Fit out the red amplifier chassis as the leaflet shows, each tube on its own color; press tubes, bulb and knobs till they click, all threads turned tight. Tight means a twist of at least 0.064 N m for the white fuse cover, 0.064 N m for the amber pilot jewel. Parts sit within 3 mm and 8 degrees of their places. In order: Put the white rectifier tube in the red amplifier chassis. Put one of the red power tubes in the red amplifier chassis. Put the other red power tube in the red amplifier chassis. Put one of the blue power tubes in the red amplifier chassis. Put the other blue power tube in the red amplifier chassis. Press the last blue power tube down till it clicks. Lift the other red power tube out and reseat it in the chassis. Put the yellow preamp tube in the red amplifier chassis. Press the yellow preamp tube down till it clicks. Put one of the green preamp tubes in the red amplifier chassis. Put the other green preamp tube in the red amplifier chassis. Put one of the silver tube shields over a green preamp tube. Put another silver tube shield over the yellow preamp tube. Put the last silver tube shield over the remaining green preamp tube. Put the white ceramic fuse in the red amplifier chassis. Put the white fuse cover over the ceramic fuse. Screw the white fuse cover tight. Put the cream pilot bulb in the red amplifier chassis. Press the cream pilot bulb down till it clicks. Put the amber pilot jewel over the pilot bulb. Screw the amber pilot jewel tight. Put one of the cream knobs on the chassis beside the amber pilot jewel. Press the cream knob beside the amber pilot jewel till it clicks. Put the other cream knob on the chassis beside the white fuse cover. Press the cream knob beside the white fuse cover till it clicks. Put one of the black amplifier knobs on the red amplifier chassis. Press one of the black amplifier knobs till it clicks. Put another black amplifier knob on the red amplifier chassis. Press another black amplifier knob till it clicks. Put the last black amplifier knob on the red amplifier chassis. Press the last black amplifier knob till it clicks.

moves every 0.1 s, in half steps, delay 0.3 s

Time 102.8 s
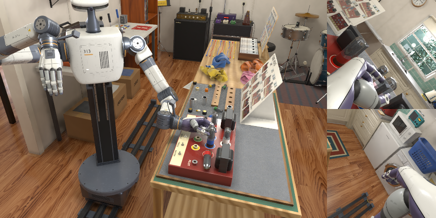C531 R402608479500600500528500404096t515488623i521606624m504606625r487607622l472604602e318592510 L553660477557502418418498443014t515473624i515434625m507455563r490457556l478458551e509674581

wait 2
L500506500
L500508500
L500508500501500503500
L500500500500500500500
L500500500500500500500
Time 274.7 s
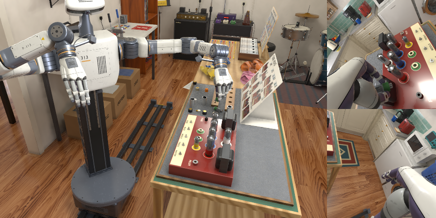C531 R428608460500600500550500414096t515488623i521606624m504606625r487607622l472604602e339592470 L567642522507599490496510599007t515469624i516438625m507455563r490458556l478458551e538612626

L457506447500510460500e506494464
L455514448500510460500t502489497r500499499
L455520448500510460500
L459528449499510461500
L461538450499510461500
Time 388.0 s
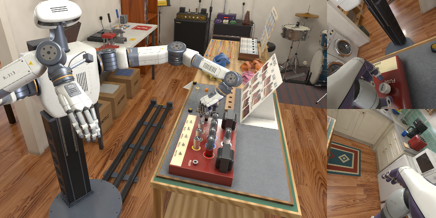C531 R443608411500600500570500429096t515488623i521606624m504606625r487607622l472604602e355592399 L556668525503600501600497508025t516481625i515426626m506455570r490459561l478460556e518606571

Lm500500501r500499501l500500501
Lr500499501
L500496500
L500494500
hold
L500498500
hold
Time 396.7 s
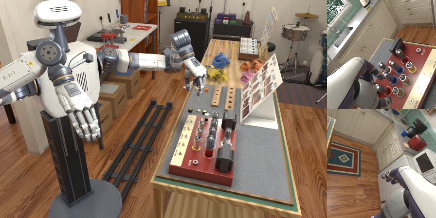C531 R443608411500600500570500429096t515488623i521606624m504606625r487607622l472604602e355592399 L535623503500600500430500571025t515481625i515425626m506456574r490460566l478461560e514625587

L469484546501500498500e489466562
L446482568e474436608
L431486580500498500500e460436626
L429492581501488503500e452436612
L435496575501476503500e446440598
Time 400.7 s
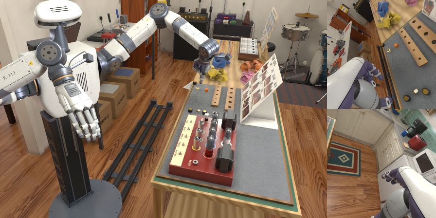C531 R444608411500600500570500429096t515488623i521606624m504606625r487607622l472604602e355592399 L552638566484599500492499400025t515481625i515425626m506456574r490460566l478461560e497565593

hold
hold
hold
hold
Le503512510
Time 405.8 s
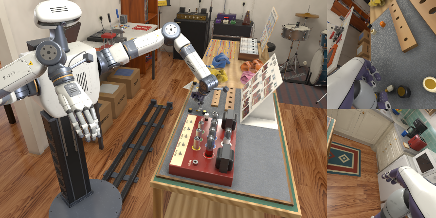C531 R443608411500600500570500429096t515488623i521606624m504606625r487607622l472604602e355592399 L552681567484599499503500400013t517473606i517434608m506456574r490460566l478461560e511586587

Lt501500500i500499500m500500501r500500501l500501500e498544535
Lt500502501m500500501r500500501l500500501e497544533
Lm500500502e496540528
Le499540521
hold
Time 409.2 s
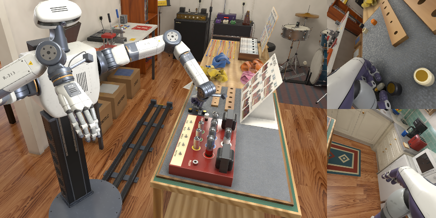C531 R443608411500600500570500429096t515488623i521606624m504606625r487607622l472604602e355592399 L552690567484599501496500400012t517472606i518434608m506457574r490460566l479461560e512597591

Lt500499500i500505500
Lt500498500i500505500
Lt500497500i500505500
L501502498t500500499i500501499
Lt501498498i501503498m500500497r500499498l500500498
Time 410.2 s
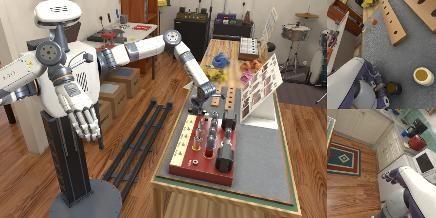C531 R443608411500600500570500429096t515488623i521606624m504606625r487607622l472604602e355592399 L552690567484599501496500400002t518466606i519442607m506457572r490460564l479461558e512597591

Lt500496498m500500497r500500497l500500498
L500504500
L500502500m500500497r500499498l500499498
hold
hold
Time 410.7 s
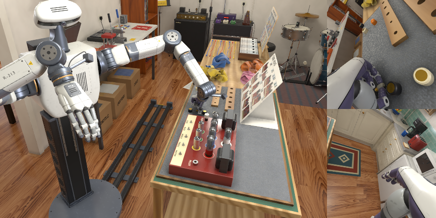C531 R443608411500600500570500429096t515488623i521606624m504606625r487607622l472604602e355592399 L553690567484599501496500400001t517466606i518443608m506456567r490460559l479460554e512597591

Lt501497499m500499499r500498499l500499499
L500504500
hold
hold
L500496500
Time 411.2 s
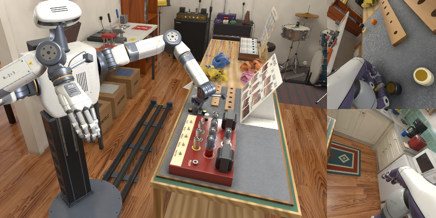C531 R443608411500600500570500429096t515488623i521606624m504606625r487607622l472604602e355592399 L552690567484599501496500400001t518466606i519443607m507456564r490458557l478459552e512597591

L500492500e498490499
L500488500e496482499
L500486500e498480495
L500484500
L500484500500502500500
L502476505500506500500
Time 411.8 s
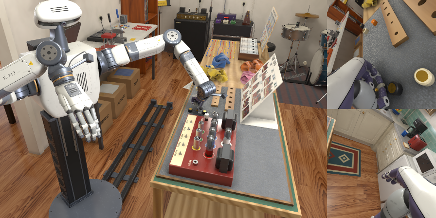C531 R444608411500600500570500429096t515488623i521606624m504606625r487607622l472604602e355592399 L553688567484599501496500400002t518466606i518443608m507455564r490457557l478459552e512595591

L504470512500514500500
L505470523500522500500
L506478532500530500500
L508492537501534503500
L509506535501536503500
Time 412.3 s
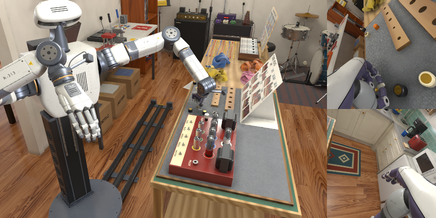C531 R444608411500600500570500429096t515488623i521606624m504606625r487607622l472604602e355592399 L553683568484599501492500400002t518466606i518443608m507455564r490457557l478459552e510593594

L508520532502534501500
L506528525500530500500
L504534518500520500500
L502534511500512500500
L502522507500506500500
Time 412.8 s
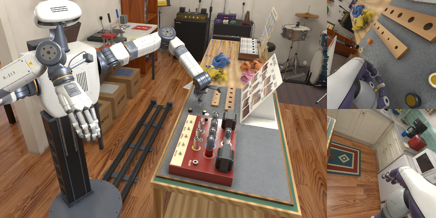C531 R444608411500600500570500429096t515488623i521606624m504606625r487607622l472604602e355592399 L555683577484599507462500408002t518466606i518443608m507455564r490457557l478459552e504598607

hold
hold
L500498500501500498500
L500500500
hold
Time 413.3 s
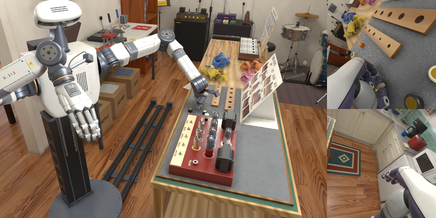C531 R444608411500600500570500429096t515488623i521606624m504606625r487607622l472604602e355592399 L555688579484598508454499411002t518466606i518443608m507455564r490457557l478459552e504600608

L500502500
L500506500
L500510500
L500512500
L500510500
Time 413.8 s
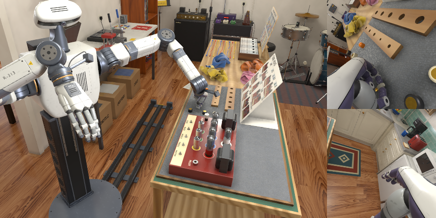C531 R444608411500600500570500429096t515488623i521606624m504606625r487607622l472604602e355592399 L555688579485599508454500411002t518466606i518443608m507455564r490457557l478459552e504600608

L500500500
hold
hold
hold
hold
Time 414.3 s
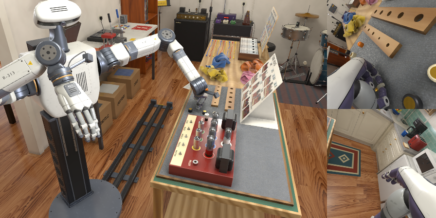C531 R443608411500600500570500429096t515488623i521606624m504606625r487607622l472604602e355592399 L555690579485599508454500411002t518466606i518443607m507455564r490457557l478459552e504600607

hold
Lt500497499i501504498
Lt500499499i501502499
Lt500501500i500499500
Lt500503500i499498500
Lt500505501i499496500
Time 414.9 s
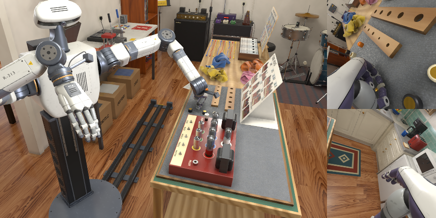C531 R443608411500600500570500429096t515488623i521606624m504606625r487607622l472604602e355592399 L555690579485599508454500411002t518466606i519443607m507455564r490457557l478459552e504600607

Lt500507501i499492500m500501503r500501502l500501501
Lt500504500i499491500m500500506r500500504l500500503
Li499492500m500500506l501502505
Lm500500506r499500504l500501503
Lt500499500i500501500
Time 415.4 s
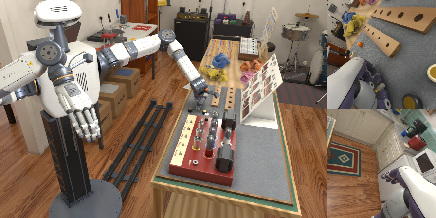C531 R443608411500600500570500429096t515488623i521606624m504606625r487607622l472604602e355592399 L555690579485599508454500411011t518472607i518436607m507456566r490458558l478459552e504600607

Lm500500503l500500502
Li500503501r500500502
L501498498
Li500502500r500501501l501500501
Lr500501501l501500501
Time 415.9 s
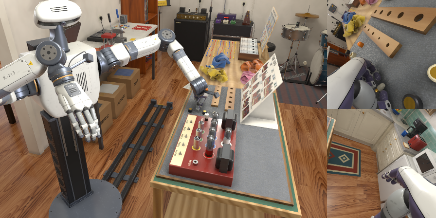C531 R443608411500600500570500429096t515488623i521606624m504606625r487607622l472604602e355592399 L555690579485599508454500411013t518472606i517433607m507456573r490458563l478460557e504600607

L500486500i500500499
L500464500r500501501
L500452500i500499500
L499454502l500501501
L499468502
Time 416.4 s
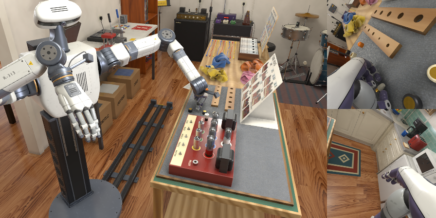C531 R444608411500600500570500429096t515488623i521606624m504606625r487607622l472604602e355592399 L556688579485599508454500411012t518472606i517434607m507456574r490459565l479460559e503600609

L500486500
hold
hold
hold
L500496500497510501500e493496508
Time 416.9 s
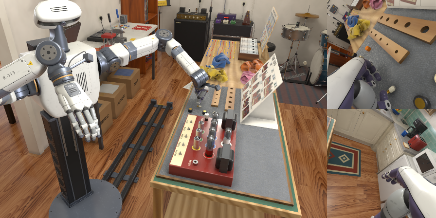C531 R443608411500600500570500429096t515488623i521606624m504606625r487607622l472604602e355592399 L556679579485599508454500411012t518472606i517434607m507456574r490460566l479461560e501601612

L500492500495520502500
L501490498492530504500
L500492500492534506500
L502490501492538506500
L500492500490538503500
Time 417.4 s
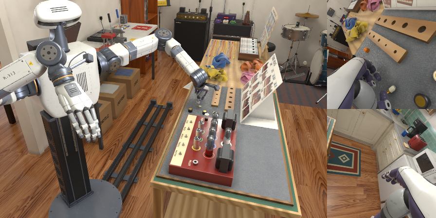C531 R444608411500600500570500429096t515488623i521606624m504606625r487607622l472604602e355592399 L556679579485599507448498414012t518472606i517434607m507456574r490460566l479461560e500601614

L500492500490538503500
L499494502490538505500
L502494501490538505500
L502496501490540505500
L503496499490540505500
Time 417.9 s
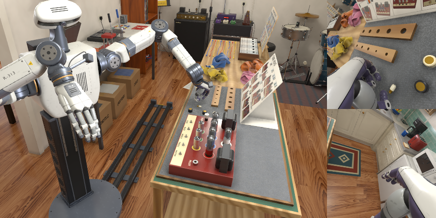C531 R443608411500600500570500429096t515488623i521606624m504606625r487607622l472604602e355592399 L556677579483598505424490435012t518472606i517434607m507456574r490460566l479461560e495588615

L500496500490538505500
L500496500490538503500
L502496501490540503500
L502498501490540505500
L502498501490538505500
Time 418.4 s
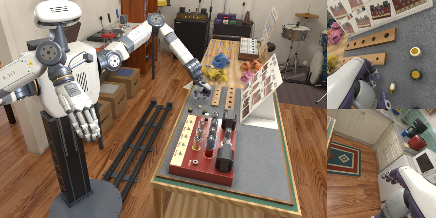C531 R443608411500600500570500429096t515488623i521606624m504606625r487607622l472604602e355592399 L556676579480598503408482466012t518472606i517434607m507456574r490460566l479461560e489581617

L501498498492538506500
L501498498492538504500
L501500498490540505500
L500500500490540505500
L502500501490540505500
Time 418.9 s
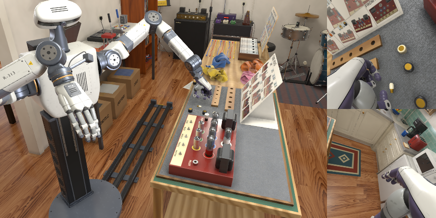C531 R443608411500600500570500429096t515488623i521606624m504606625r487607622l472604602e355592399 L556675579477597503403476504012t518472606i517434607m507456574r490460566l479461560e485580620

L502500501490540503500
L501502498490540505500
L500500500492540506500
L501500498492540506500
L503500499490540505500
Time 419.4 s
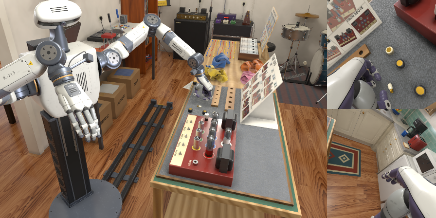C531 R443608411500600500570500429096t515488623i521606624m504606625r487607622l472604602e355592399 L556675579474597503410475535012t518472606i517434607m507456574r490460566l479461560e484585624

L500502500490540505500
L500502500490540503500
L500504500492538504500
L501504498492538506500
L501502498492540506500
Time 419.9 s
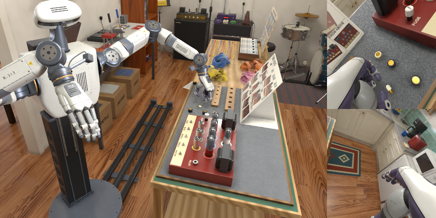C531 R443608411500600500570500429096t515488623i521606624m504606625r487607622l472604602e355592399 L556675579471596504429475565012t518472606i517434607m507456574r490460566l479461560e485594626

L501502498490540505500
L502504501490538505500
L500504500490538505500
L501504498492540506500
L501504498492540506500
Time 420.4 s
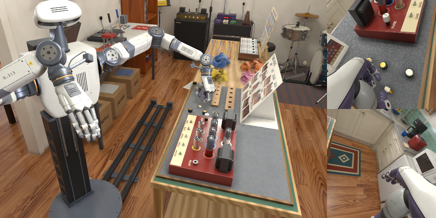C531 R444608411500600500570500429096t515488623i521606624m504606625r487607622l472604602e355592399 L556676578470595507456479587012t518472606i517434607m507456574r490460566l479461560e490602624

L501506498492538506500
L502506501492538506500
L500506500490538505500
L501508498490540505500
L501508498492540504500
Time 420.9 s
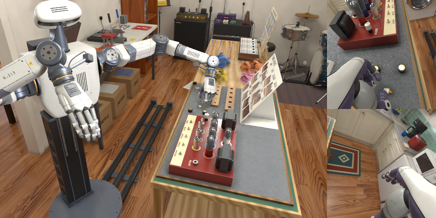C531 R444608411500600500570500429096t515488623i521606624m504606625r487607622l472604602e355592399 L556677578468594510489486598012t518472606i517434607m507456574r490460566l479461560e496611619

L501510498492538504500
L501510498492536506500
L501510498492534506500
L500510500494528504500
L500508500497520503500
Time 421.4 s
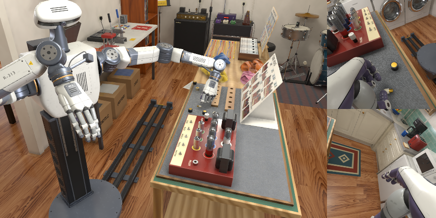C531 R444608411500600500570500429096t515488623i521606624m504606625r487607622l472604602e355592399 L556678578469594513523494597012t518472606i517434607m507456574r490460566l479461560e503620610

L500506500499512502500
hold
hold
hold
L498502499
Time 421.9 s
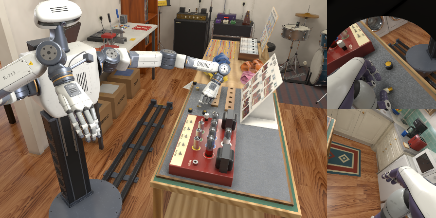C531 R444608411500600500570500429096t515488623i521606624m504606625r487607622l472604602e355592399 L557681578469594514543500590012t518472606i517434607m507456574r490460566l479461560e507625602

L498506499
L498510499500502500500
L498512499500504500500
L497514501501504498500
L497514501
L498512499498502499500
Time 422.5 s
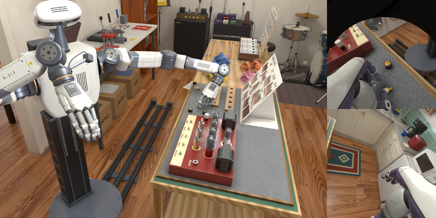C531 R443608411500600500570500429096t515488623i521606624m504606625r487607622l472604602e355592399 L556682578469594515544500590012t518472606i517434607m507456574r490460566l479461560e507625602

L498512499498504499500
L500512500
L500512500
L500512500
L500512500
